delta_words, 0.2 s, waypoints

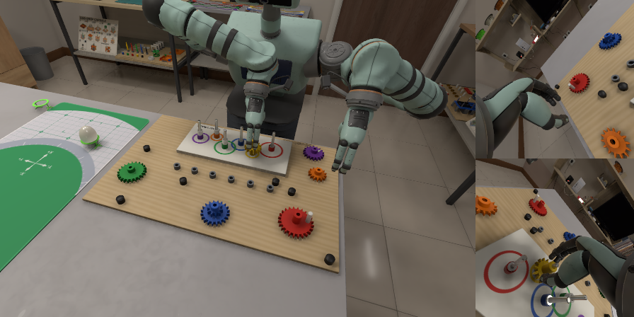R 56 415 527, 0 100 0, -23 0 -97, 30, tips 13 18 105, 20 61 105, 6 60 105. L 225 356 389, 0 100 0, 29 0 96, 29, tips 13 -19 104, 20 -60 105, 5 -60 105. Base. Camera 482, 2 67 74, 100 -3 0

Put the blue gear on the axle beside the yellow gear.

R left 5 up 14 near 2 tipaway 0t500500500i500500500m500500500 L right 0 tipaway 0 close 1t500500500i499500500m500500500
